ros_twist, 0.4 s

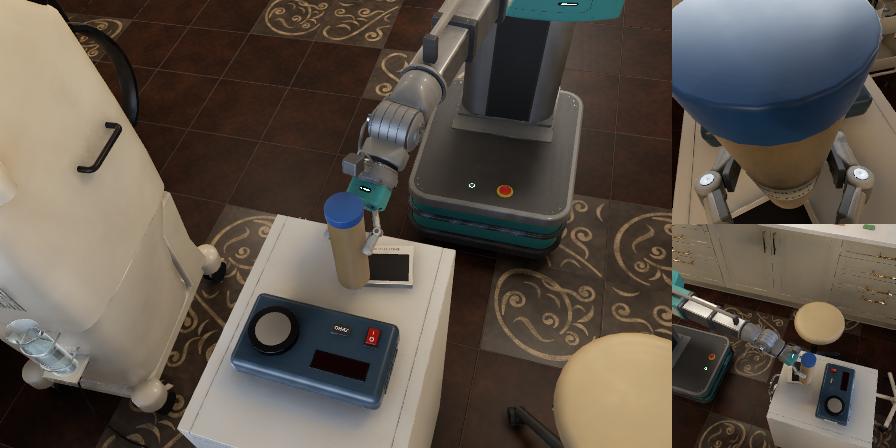R 915 -160 133, 88 -17 -44, -19 -98 -1, 53. Camera 1376 54 860, -54 -27 -80, -31 94 -11

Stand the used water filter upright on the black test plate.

twist: {linear: {x: -0.040, y: 0.146, z: -0.001}, angular: {x: -0.01, y: 0.00, z: 0.17}}
gripper: {position: 0.045}
